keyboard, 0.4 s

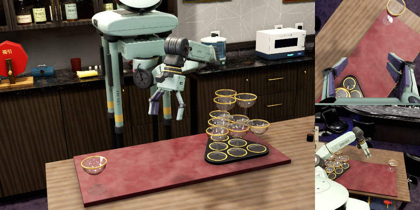R 9 473 1230, -19 94 -27, -81 0 59, 101. Base. Camera 714, -2 33 94, 100 5 0

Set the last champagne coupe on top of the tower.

> a81 f17 s38 k2 j1
